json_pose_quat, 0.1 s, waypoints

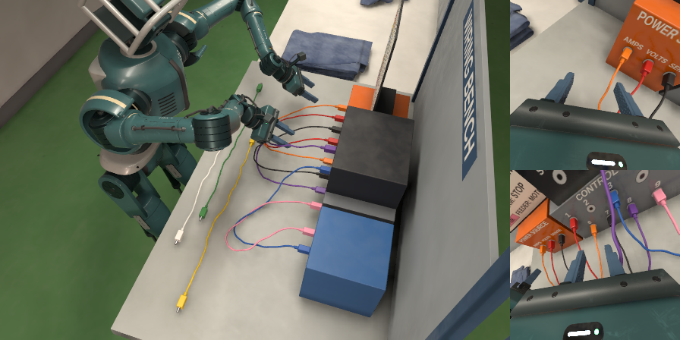R 474 59 157, 78 22 -59, 0 -94 -34, 36. L 490 368 109, 73 30 -62, 37 -93 -1, 74. Base. Camera 643 -926 1166, -17 62 -76, 95 30 3
{"right": {"position": [0.474, 0.059, 0.157], "rotation": [0.157, -0.889, 0.076, -0.423], "gripper": 0.036}, "left": {"position": [0.490, 0.368, 0.109], "rotation": [0.086, -0.883, -0.168, -0.429], "gripper": 0.074}, "base": [0.000, 0.000, 0.000]}

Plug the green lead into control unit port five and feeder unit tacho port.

{"right": {"position": [0.448, 0.045, 0.166], "rotation": [0.160, -0.889, 0.074, -0.423]}, "left": {"position": [0.468, 0.375, 0.104], "rotation": [0.113, -0.871, -0.220, -0.424], "gripper": 0.078}}
